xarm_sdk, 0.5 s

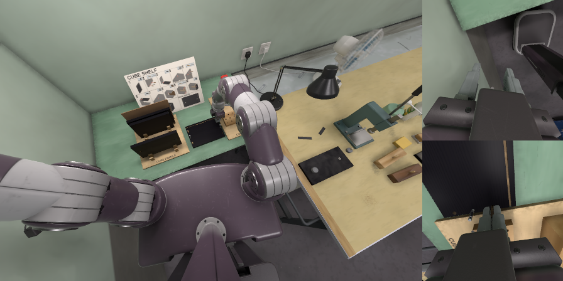R 528 -149 851, 0 0 -100, 98 20 0, 6. L 125 435 1124, -1 0 -100, -26 -96 0, 45. Base. Camera 1 -10 1713, 41 -8 -91, -18 -98 0
right.set_servo_cartesian([527.6, -148.8, 850.6, 179.8, 0.3, 101.7])
right.set_gripper_position(57)
left.set_servo_cartesian([124.7, 434.6, 1124.4, -179.9, 0.4, -15.3])
left.set_gripper_position(411)
base.move(0.0, 0.0, 0.0)

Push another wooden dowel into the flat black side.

right.set_servo_cartesian([527.7, -148.3, 839.8, 179.6, 0.3, 101.7])
right.set_gripper_position(3)
left.set_servo_cartesian([124.5, 434.9, 1124.3, -179.9, 0.4, -15.3])
base.move(0.0, -0.1, 0.0)
